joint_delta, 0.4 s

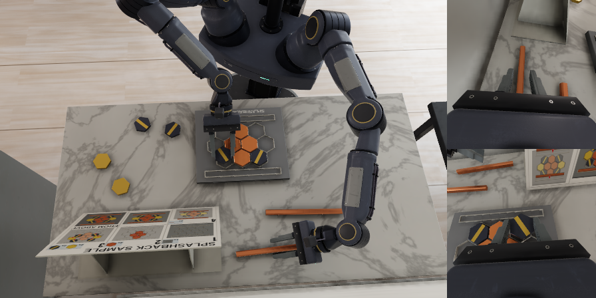R joints 4 54 40 113 50 -42 98, 532 51 74, 68 35 -64, 46 -89 0, 49. L joints 32 74 44 26 -9 70 96, 731 310 54, 40 -67 -62, -86 -52 0, 33. Torso joints 537. Base. Camera 897 208 1091, -34 -15 -93, -41 91 1

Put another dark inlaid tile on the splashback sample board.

R495535494498464476525492 B500500500
